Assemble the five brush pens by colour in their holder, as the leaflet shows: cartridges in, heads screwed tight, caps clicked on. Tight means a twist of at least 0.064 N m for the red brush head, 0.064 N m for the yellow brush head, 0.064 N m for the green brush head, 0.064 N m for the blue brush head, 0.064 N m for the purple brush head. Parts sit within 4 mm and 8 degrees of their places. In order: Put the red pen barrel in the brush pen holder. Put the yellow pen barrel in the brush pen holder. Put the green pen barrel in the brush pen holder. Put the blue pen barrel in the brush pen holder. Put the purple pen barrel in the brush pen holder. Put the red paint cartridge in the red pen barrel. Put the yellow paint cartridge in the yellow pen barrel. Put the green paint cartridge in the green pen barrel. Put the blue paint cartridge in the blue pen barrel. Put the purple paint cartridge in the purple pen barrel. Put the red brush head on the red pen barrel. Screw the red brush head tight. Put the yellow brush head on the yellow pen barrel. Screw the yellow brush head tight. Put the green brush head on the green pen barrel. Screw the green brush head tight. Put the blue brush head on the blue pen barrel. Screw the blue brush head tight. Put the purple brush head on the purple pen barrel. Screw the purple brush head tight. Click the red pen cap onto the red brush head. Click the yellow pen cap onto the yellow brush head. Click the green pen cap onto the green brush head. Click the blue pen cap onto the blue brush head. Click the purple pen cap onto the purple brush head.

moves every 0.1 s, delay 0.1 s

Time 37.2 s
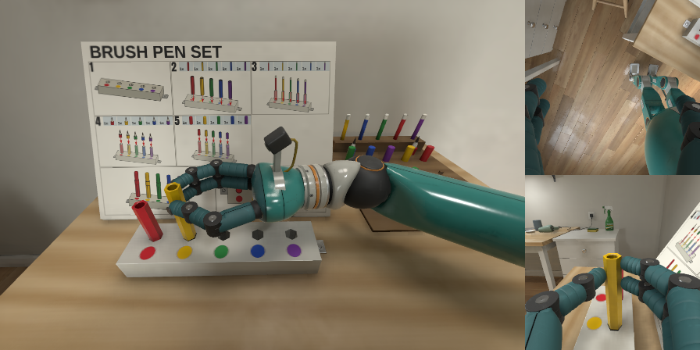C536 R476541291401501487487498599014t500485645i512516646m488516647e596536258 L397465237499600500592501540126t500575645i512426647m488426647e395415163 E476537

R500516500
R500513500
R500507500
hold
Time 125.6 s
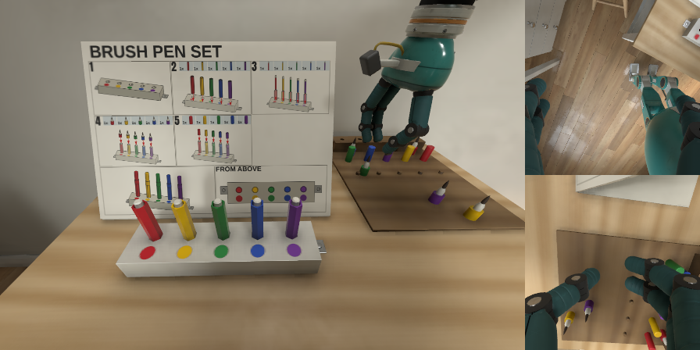C536 R553537323496600502482498598025t500478645i512520646m488520646e618455289 L398465237499600500592501540126t500575645i512426647m488426647e395416163 E476537

R550507539
R553504537500500499500
R554505534
R551508531500500498500
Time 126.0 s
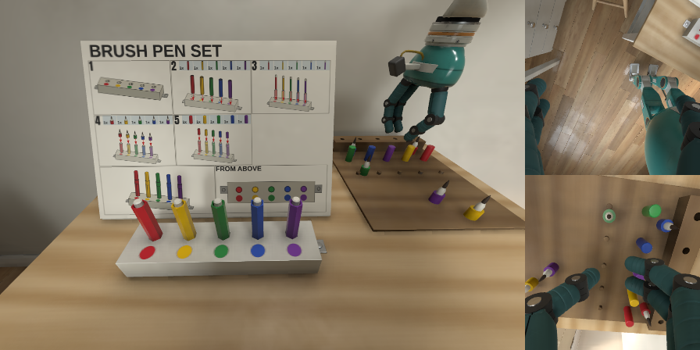C536 R577541343498600500482499598025t500478645i512520646m488520646e620456287 L398465237499600500592501540126t500575645i512426647m488426647e394416163 E476537

R539512523
R522518513
R508517505
R502509501
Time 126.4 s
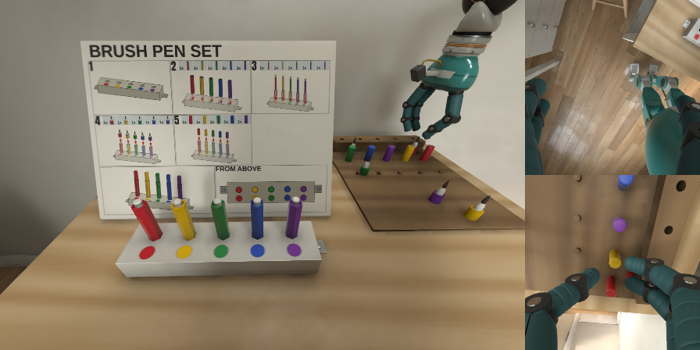C536 R593545353499600500482500598025t500478645i512520646m488520646e619460288 L398465237499600500592501540126t500575645i512426647m488426647e394416163 E476537

hold
hold
R501512499
R501523499e495508505
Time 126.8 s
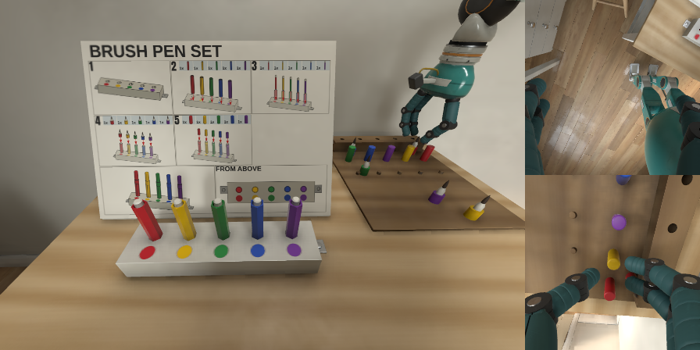C536 R594548353500600500482500598025t500478645i512520646m488520646e619461289 L398465237499600500592501540126t500575645i512426647m488426647e394416163 E476537

R500523499
R500514501
R500509499
R500503500
